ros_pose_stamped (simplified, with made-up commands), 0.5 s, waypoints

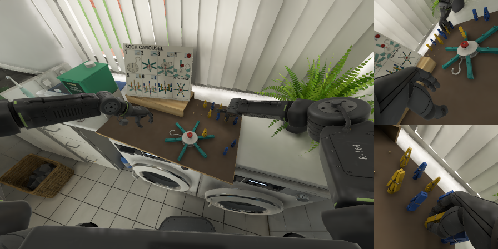R 654 -215 38, 1 -1 -100, 96 -27 1, 7, tips 13 29 104, 20 48 105, 5 49 105, -8 34 52, -17 33 48. L 525 220 124, 0 0 -100, -71 70 0, 36, tips 12 -15 104, 20 -63 105, 6 -64 105, -8 -34 55, -18 -33 50. Base. Head 2 49. Camera 132 4 585, 65 3 -76, 4 -100 0
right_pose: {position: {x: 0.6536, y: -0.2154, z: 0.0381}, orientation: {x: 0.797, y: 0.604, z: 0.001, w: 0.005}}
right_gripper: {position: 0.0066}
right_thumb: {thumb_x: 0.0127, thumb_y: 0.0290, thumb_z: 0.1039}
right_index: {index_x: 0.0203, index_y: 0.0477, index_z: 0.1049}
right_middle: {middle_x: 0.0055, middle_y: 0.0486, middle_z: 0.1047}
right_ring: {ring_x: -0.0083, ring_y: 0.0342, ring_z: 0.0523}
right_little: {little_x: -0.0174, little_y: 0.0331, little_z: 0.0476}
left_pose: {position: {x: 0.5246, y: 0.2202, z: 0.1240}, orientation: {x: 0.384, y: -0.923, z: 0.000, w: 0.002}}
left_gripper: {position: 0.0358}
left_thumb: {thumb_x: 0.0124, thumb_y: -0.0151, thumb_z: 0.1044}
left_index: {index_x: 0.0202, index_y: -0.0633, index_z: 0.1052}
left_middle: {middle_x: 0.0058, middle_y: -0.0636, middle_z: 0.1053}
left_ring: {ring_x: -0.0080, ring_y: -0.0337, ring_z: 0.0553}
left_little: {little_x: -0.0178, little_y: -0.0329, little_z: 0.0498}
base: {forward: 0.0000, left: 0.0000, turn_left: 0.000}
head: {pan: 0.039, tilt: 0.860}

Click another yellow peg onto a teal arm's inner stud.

right_pose: {position: {x: 0.6413, y: -0.2009, z: 0.0883}, orientation: {x: 0.794, y: 0.608, z: 0.000, w: 0.004}}
right_gripper: {position: 0.0000}
right_thumb: {thumb_x: 0.0141, thumb_y: 0.0404, thumb_z: 0.0999}
right_index: {index_x: 0.0187, index_y: 0.0413, index_z: 0.1028}
right_middle: {middle_x: 0.0050, middle_y: 0.0430, middle_z: 0.1024}
right_ring: {ring_x: -0.0083, ring_y: 0.0341, ring_z: 0.0493}
right_little: {little_x: -0.0176, little_y: 0.0329, little_z: 0.0440}
left_pose: {position: {x: 0.5245, y: 0.2201, z: 0.1238}, orientation: {x: 0.384, y: -0.923, z: 0.000, w: 0.002}}
left_gripper: {position: 0.0352}
left_thumb: {thumb_x: 0.0125, thumb_y: -0.0152, thumb_z: 0.1044}
left_middle: {middle_x: 0.0058, middle_y: -0.0633, middle_z: 0.1052}
left_ring: {ring_x: -0.0080, ring_y: -0.0337, ring_z: 0.0550}
left_little: {little_x: -0.0175, little_y: -0.0333, little_z: 0.0489}
base: {forward: 0.0001, left: -0.0001, turn_left: 0.001}
